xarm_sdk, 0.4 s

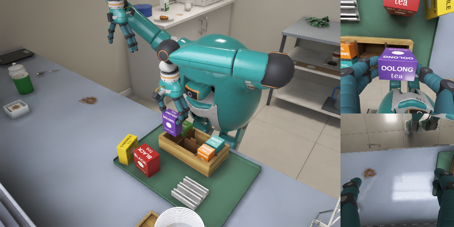R 307 -286 305, 0 0 -100, 0 100 0, 126, tips 0 -75 146, 12 74 147, -12 74 147. L 414 79 163, -2 2 -100, -2 -100 -2, 56, tips 0 37 145, 12 -36 146, -12 -36 146. Base. Camera 951 548 688, -61 -54 -59, -65 76 -2
right.set_servo_cartesian([307.3, -286.4, 304.7, 180.0, 0.0, 180.0])
right.set_gripper_position(850)
right.move_thumb(0.0, -74.9, 145.6)
right.move_index(11.5, 73.6, 146.7)
right.move_middle(-11.5, 73.6, 146.7)
left.set_servo_cartesian([414.3, 78.7, 162.7, -179.0, 0.9, -1.1])
left.set_gripper_position(379)
left.move_thumb(0.0, 37.1, 145.0)
left.move_index(11.5, -36.1, 146.5)
left.move_middle(-11.5, -36.3, 146.4)
base.move(0.0, 0.0, 0.0)

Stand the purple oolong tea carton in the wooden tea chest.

right.set_servo_cartesian([307.4, -286.4, 304.7, 180.0, 0.0, 180.0])
left.set_servo_cartesian([414.3, 78.3, 118.7, -179.2, 1.1, -1.1])
left.set_gripper_position(281)
left.move_thumb(0.0, 21.8, 142.2)
left.move_index(11.5, -24.3, 144.5)
left.move_middle(-11.5, -24.4, 144.5)
